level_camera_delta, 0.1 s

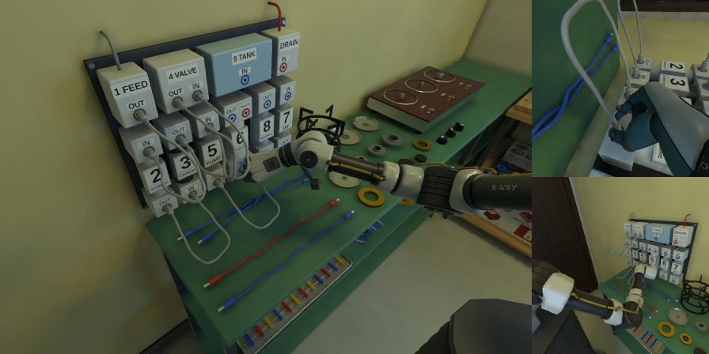R -44 584 660, -51 62 59, -76 0 -65, 8, tips 16 30 124, 17 61 126, 6 45 63, -10 43 56, -22 41 51. Base. Camera 1481, 1 67 74, 100 -1 0

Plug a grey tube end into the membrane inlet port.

R508500490500501500506t500497499i499506499m500499505r501497505l500499503
